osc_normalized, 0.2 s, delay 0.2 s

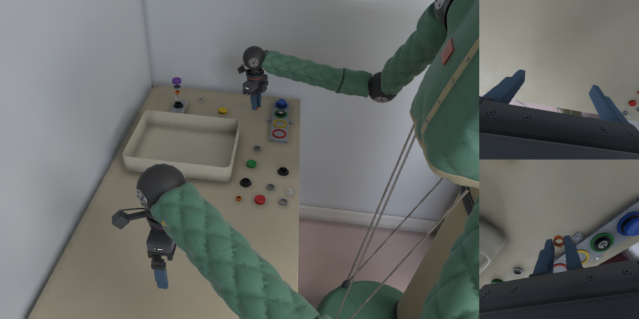R 599 -547 877, -11 3 -99, -50 -87 3, 18. L 716 369 1075, 0 0 -100, 0 -100 0, 110. Base. Camera 543 867 1803, 6 -75 -65, -99 -12 4

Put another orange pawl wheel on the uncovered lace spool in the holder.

[-0.156, -0.090, -0.009, 0.030, 0.038, 0.225, 0.87, -0.001, -0.003, 0.001, 0.000, 0.000, 0.000, -1.00, 0.000, 0.000, 0.000]
